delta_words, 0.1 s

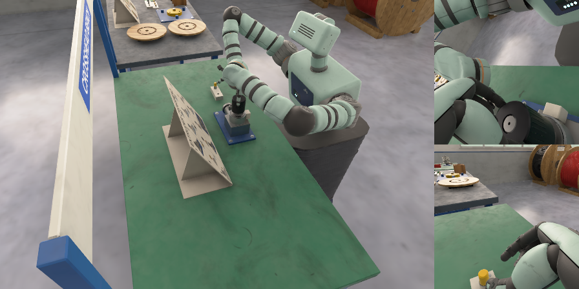R 26 764 1218, -63 71 32, 46 0 89, 16, tips 12 19 104, 13 60 106, 5 36 62. L 100 668 924, 0 100 0, -18 0 -98, 33, tips 14 -7 105, 12 -70 105, 5 -37 58. Base. Camera 849, 1 71 70, 100 -1 0

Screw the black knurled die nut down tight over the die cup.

R right 0 open 1t499500500i500500500m500500500 L right 0 cw 28 close 15t500475496i503526495m500500498 B500500500
